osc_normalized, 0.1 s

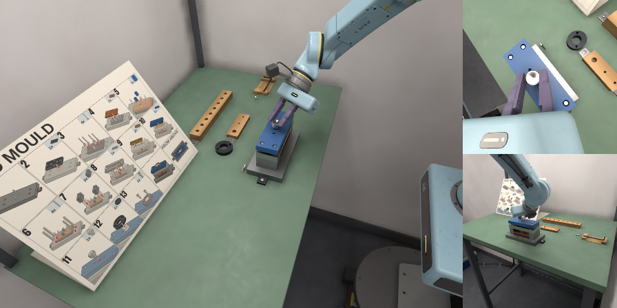R 594 30 123, 34 67 -66, 89 -46 0, 22. Camera 440 576 570, 33 -62 -71, -91 -41 -6

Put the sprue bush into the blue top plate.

[0.001, 0.000, -0.014, 0.000, 0.000, 0.000, 1.00]
